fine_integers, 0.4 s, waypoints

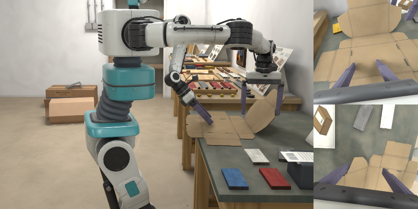R 556 -184 886, 0 1 -100, -95 32 0, 128. L 433 45 800, 64 -22 -73, -32 -95 0, 80. Base. Camera -199 -1328 1225, 26 94 -23, 96 -26 0
55634,-18380,88569,-18308,25449,48,12800,43332,4463,79966,27806,-4639,10912,7984,0,0,0

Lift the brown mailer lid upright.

50047,-16275,87038,-18761,24486,1085,12800,43568,4670,78991,28029,-4440,10800,8025,-11,8,3
